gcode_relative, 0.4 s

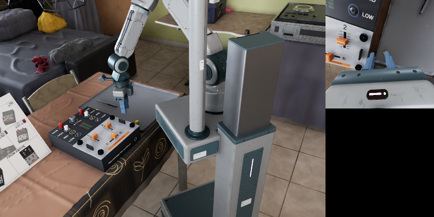R 302 319 113, 1 1 -100, 84 -54 0, 29. Base. Camera -800 528 842, 78 -28 -56, -37 -93 -6

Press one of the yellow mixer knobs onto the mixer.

G91 G1 X-1.3 Y-39.7 Z-41.8
